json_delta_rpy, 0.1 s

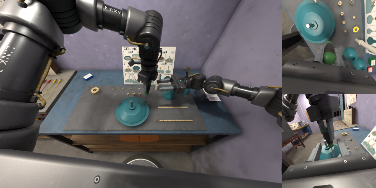R 509 -62 218, -18 98 -6, 98 19 0, 50. L 493 10 212, 0 0 -100, 88 -47 0, 29. Base. Head 6 50. Camera 126 8 588, 64 6 -77, 10 -100 0

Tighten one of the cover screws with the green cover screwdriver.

{"left": {"position": {"x": -0.9, "y": 0.2, "z": 0.0}, "rotation": {"roll": 0.0, "pitch": 0.0, "yaw": -12.8}, "grip": 0.00}}
